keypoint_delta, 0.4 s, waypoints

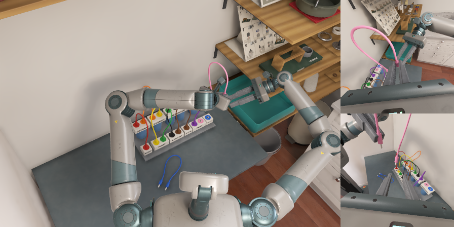R 334 1166 1011, -86 50 -9, -4 12 99, 40. L 270 1053 944, 44 62 65, 82 0 -57, 11. Base. Camera 1559, 3 78 62, 100 -3 0

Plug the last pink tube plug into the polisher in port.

R449464495502501498502504497 L500500500490500506508500494 B500500500
